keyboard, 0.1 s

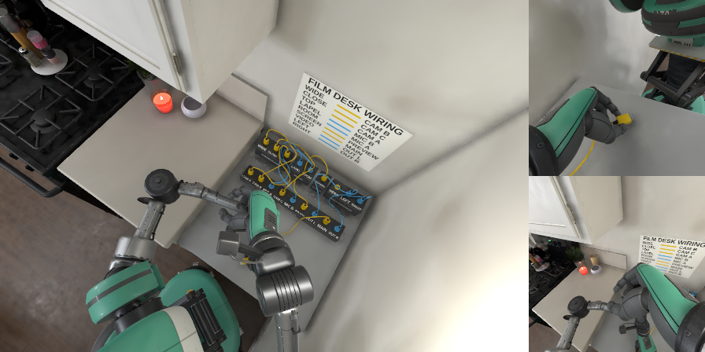R -27 522 137, -61 74 27, 41 0 91, 10, tips 15 29 124, 15 65 126, 6 43 74, -10 40 66, -22 39 59. L 26 990 57, -26 96 -9, -27 1 96, 5, tips 17 -32 124, 16 -60 125, 7 -44 67, -10 -40 59, -21 -39 54. Base. Camera 1028, 8 93 36, 100 -8 0

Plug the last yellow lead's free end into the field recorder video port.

L> r2 x5
